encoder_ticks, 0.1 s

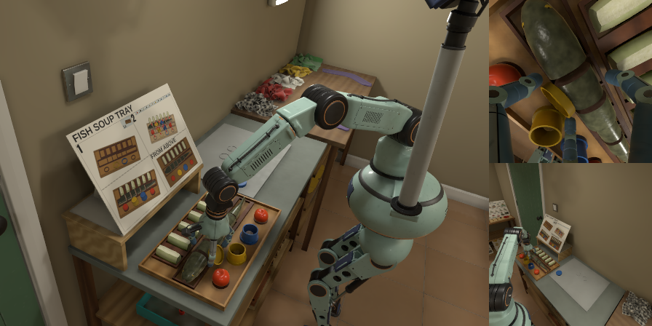R joints -51 64 59 -10 51 119, 404 513 48, 5 -1 -100, 47 -88 3, 88, tips 0 -49 147, 50 29 147, -42 24 146. Torso joints 291. Base. Camera 93 1206 885, 27 -78 -56, -91 -40 11
1469,2779,2721,1935,2631,3400,88,0,-49,147,50,29,147,-42,24,146,291,0,0,2048

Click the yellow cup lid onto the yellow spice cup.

1469,2783,2720,1934,2626,3400,88,0,-49,147,50,29,147,-43,24,146,291,0,0,2048
